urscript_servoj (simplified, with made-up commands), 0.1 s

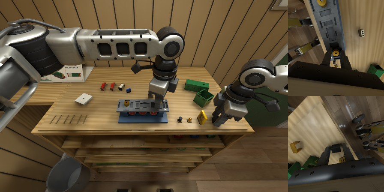R joints 94 72 -102 122 87 -83 -19, 359 -289 31, 0 0 -100, -94 35 0, 40. L joints 96 5 -91 91 95 -90 149, 390 -58 95, 0 0 -100, 90 -44 0, 26. Torso joints 400. Base. Head 0 45. Camera 121 0 396, 71 0 -71, 0 -100 0
right: servoj([1.6441, 1.2481, -1.7782, 2.1317, 1.5212, -1.4399, -0.3343])
right: rq_move(163)
left: servoj([1.6712, 0.0864, -1.5843, 1.5807, 1.6666, -1.5646, 2.6073])
left: rq_move(195)
set_torso([0.400])
set_base([0.000, 0.000, 0.0000])
set_head([0.0005, 0.7852])

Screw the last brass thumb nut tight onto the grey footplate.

left: servoj([1.6680, 0.0874, -1.5805, 1.5819, 1.6638, -1.5674, 2.5399])
set_base([0.000, 0.000, 0.0002])
